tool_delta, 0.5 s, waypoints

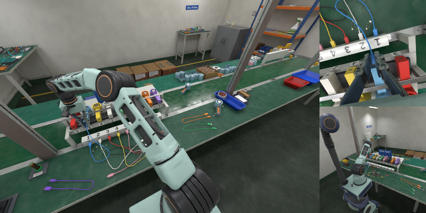R -448 558 460, 0 100 0, -90 0 -43, 11. Base. Camera 717, 0 67 74, 100 0 0

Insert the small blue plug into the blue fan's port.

R480500501500498500489 B500500500
